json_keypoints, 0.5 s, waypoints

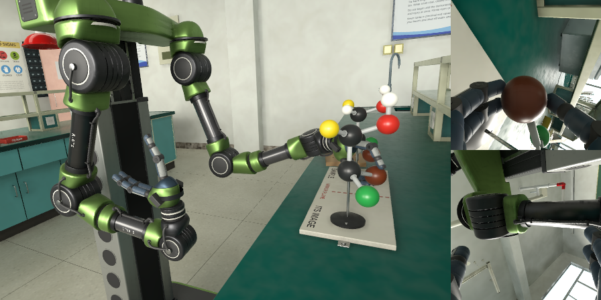R 154 -218 1023, -68 -3 73, -73 -3 -68, 126, tips 0 -75 146, 12 74 147, -12 74 147. L 701 55 937, 65 -59 -47, 38 -29 88, 44, tips 0 30 144, 12 -31 147, -12 -31 146. Base. Camera 660 -743 1197, -42 88 -23, 91 42 -7
{"right": {"points": [236.4, -213.7, 935.5, 207.5, -215.4, 1073.0, 101.1, -220.4, 972.9], "thumb": [0.0, -74.9, 145.6], "index": [11.5, 73.7, 146.7], "middle": [-11.5, 73.7, 146.7]}, "left": {"points": [622.8, 126.2, 994.4, 713.0, 46.0, 965.4, 688.8, 64.1, 909.6], "thumb": [0.0, 29.8, 144.4], "index": [11.5, -30.7, 146.5], "middle": [-11.5, -31.0, 146.3]}, "base": [0.0, 0.0, 0.000]}

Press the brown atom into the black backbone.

{"right": {"points": [236.4, -213.9, 935.6, 207.4, -215.4, 1073.0, 101.1, -220.5, 972.9]}, "left": {"points": [612.5, 111.8, 1000.0, 699.9, 33.7, 964.5, 681.2, 47.7, 921.5], "thumb": [0.0, 5.2, 135.9], "index": [11.5, -9.3, 140.6], "middle": [-11.5, -10.0, 140.3]}, "base": [0.1, 0.1, 0.000]}
